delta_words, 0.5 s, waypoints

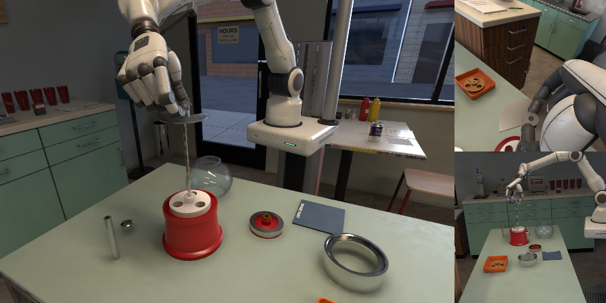R -92 127 510, 39 92 -6, -7 -4 -100, 8, tips 24 45 155, 25 85 157, 9 64 89, -15 61 79, -31 60 72. Base. Camera 450, 0 38 93, 100 1 0

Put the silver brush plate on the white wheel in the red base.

R down 11 away 1 cw 1 close 8t501513495i502488494m500500500r500500500l501500500 B500500500
